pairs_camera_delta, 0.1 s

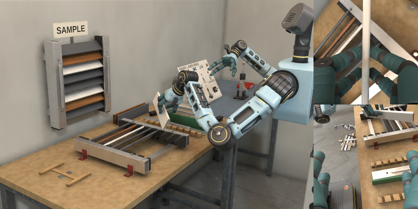R 341 -174 1853, -54 65 -53, -75 -8 66, 112, tips 19 -66 131, 19 66 131, -19 66 131, -19 -66 131. L 30 23 1636, -47 61 64, 88 33 32, 4, tips 19 10 130, 19 -10 130, -19 -10 131, -19 10 131. Base. Camera 694, 1 -96 -29

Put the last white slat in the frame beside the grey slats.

R: position x=+0 y=+0 z=+0 rotation rx=+0.1 ry=+0.0 rz=+0.0 | L: position x=-9 y=+14 z=-38 rotation rx=-2.2 ry=+8.2 rz=+9.1 grip=-4 thumb thumb_x=+0 thumb_y=-17 thumb_z=-9 index index_x=+0 index_y=+27 index_z=-17 middle middle_x=+0 middle_y=+29 middle_z=-18 ring ring_x=+0 ring_y=-30 ring_z=-19 | base forward=+0 left=+0 turn_left=+0.0
